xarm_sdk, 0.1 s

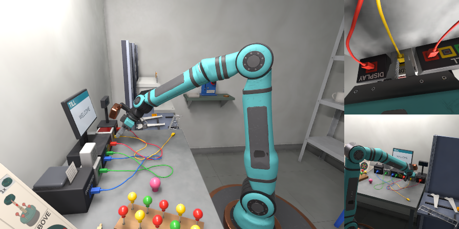R 563 -531 811, 60 -21 -77, 34 94 0, 16. Camera 703 371 1249, -43 -83 -34, -89 45 3
arm.set_servo_cartesian([563.0, -531.3, 811.1, 179.8, 39.5, 160.1])
arm.set_gripper_position(126)

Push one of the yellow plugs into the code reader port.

arm.set_servo_cartesian([575.5, -537.2, 812.5, 180.3, 41.5, 160.5])
arm.set_gripper_position(2)
